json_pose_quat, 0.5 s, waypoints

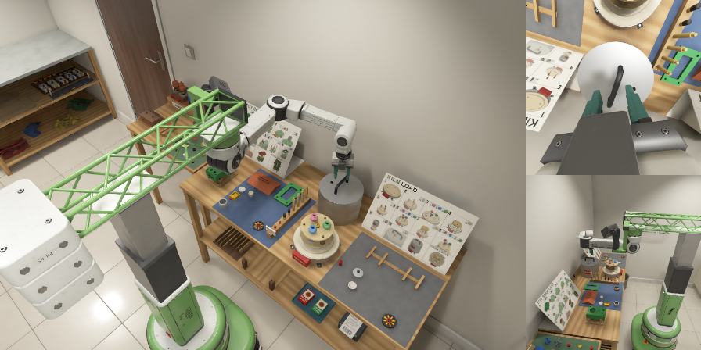R 761 -297 1070, 0 -7 -100, -45 89 -6, 44. Base. Camera -358 -868 2305, 51 49 -71, 66 -75 -4
{"arm": {"position": [0.761, -0.297, 1.070], "rotation": [0.007, 0.230, -0.973, 0.032], "gripper": 0.044}, "base": [0.000, 0.000, 0.000]}

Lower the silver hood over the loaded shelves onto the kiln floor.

{"arm": {"position": [0.784, -0.293, 1.060], "rotation": [0.003, 0.050, -0.999, 0.008]}}
